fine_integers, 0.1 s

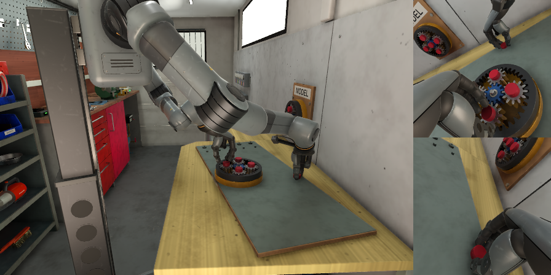R 613 -223 880, 0 0 -100, 77 64 0, 20, tips 16 28 124, 25 65 126, 6 64 125, -13 40 66. L 371 -99 941, 0 0 -100, -100 -9 0, 27, tips 17 -24 124, 25 -68 125, 6 -68 125, -13 -42 59. Base. Camera -20 -846 1278, 38 88 -29, 92 -40 -2
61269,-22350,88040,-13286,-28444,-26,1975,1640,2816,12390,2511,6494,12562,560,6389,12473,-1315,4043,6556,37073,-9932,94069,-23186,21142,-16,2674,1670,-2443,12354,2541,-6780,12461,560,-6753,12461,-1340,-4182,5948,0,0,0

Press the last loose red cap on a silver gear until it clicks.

61140,-22503,87794,-13272,-28431,52,390,1853,4589,11840,2406,5550,12200,560,5718,12106,-1313,4041,6315,36110,-10075,93756,-23183,21140,-6,2656,1665,-2500,12354,2525,-6813,12460,560,-6818,12460,-1340,-4082,6448,-2,0,-3
